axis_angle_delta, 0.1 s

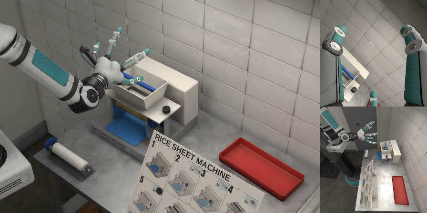R 565 -19 474, 88 47 -7, 45 -87 -22, 158, tips 0 -90 147, 85 -28 147, 53 73 147, -53 73 147, -85 -28 147. Base. Camera -195 -1189 1438, 47 60 -65, 78 -63 -3

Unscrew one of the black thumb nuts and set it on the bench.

position: 0.2 0.0 -0.4; rotation: 0.50 0.86 0.00 2.2; thumb: 0.0 0.3 0.0; index: -0.3 0.1 0.0; middle: -0.2 -0.2 0.0; ring: 0.2 -0.2 0.0; little: 0.3 0.1 0.0
base: 0.0 0.0 0.0
